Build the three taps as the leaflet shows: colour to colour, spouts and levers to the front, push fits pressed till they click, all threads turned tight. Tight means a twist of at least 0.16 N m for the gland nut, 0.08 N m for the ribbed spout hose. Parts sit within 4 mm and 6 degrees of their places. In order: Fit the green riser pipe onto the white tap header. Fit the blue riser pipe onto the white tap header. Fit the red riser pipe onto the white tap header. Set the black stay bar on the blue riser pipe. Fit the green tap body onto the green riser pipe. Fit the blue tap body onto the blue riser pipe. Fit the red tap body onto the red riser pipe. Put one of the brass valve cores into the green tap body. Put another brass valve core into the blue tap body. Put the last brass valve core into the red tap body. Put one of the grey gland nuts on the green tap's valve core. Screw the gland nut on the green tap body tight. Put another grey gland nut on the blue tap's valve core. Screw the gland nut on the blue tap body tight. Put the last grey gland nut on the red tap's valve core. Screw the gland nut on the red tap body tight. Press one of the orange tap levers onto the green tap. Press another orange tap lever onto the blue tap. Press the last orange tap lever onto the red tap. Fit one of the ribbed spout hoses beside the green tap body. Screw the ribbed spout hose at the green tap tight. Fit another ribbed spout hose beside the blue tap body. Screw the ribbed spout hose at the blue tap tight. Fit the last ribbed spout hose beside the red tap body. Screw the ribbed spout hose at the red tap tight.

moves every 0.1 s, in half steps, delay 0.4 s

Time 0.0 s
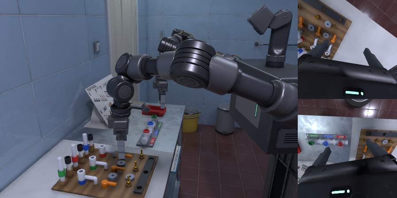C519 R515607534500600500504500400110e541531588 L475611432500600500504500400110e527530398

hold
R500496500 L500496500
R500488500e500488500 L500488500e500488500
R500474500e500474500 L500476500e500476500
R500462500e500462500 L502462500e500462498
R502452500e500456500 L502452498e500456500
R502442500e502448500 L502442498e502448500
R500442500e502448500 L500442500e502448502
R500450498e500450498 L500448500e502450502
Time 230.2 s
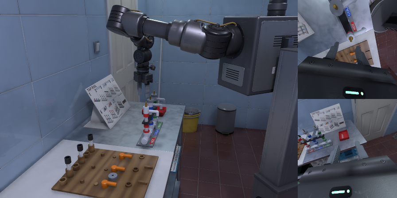C519 R614599634414534537539500592048e722537594 L490603549500600500565500424052e469505499

L459576389498458500500e493558392
L458582391498460502500e504552397
L460586393500460502500
L460590393500460500500
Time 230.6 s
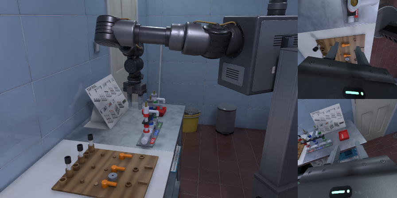C519 R614599634414534537539500592048e722536594 L480611524500600500586500448052e461515473

L460590393500460500500
L459588395500460500500
L459588397500460502500
L462582404500464502500
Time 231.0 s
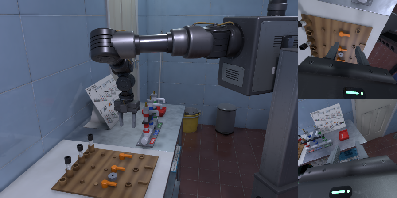C519 R614599633414535537539500592048e722537594 L473625505500600499596500471052e462525453

L467570415502468500500
L477554436502476500500
L482540451500482500500e505514497
L489524473500490500500
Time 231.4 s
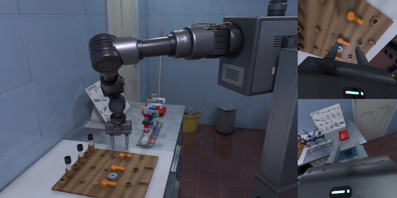C519 R614599633414535537539500592048e722537594 L464645482501600499600499502052e464529441

L495510485500494500500
L500502500
hold
hold
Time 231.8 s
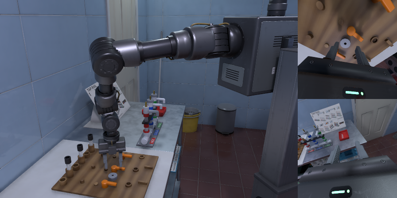C519 R614599633414535537539500592048e722537594 L459657468500600499598500519052e465532440

hold
hold
L500500500
L500506500
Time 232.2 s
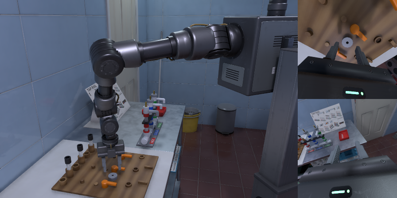C519 R614599634414535537539500592048e722537594 L458658466500600500598500522052e465532439

L500514500
L500524500
L500530500
L500534500
L498534500502500502500e501526516
L500528500e502524509
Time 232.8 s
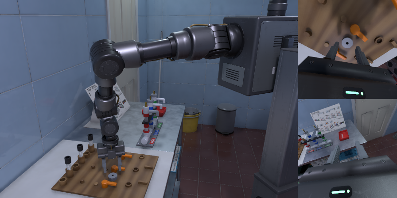C519 R614599633414535537539500592048e722537594 L458660466500600500598500522052e465533440

L500520498
L500510500
hold
hold
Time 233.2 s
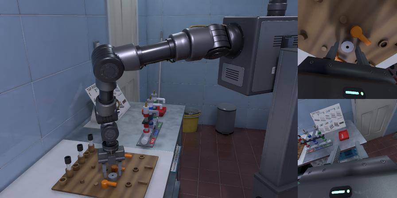C519 R614599634414535537539500592048e722537594 L458666466500600500598500522052e464537445

hold
L502500500500500500460
L500500500500500500460
L500500500500500500460
L500498500500500500460
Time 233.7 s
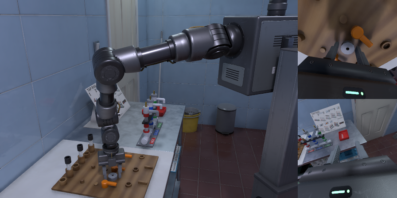C519 R614599634414535537539500592048e722536594 L458668466499600500598501522052e464540446

L502498500500500500490
L500500500500500500490
L500494502500498500490
L503484507500494500500
L507468516500484500500
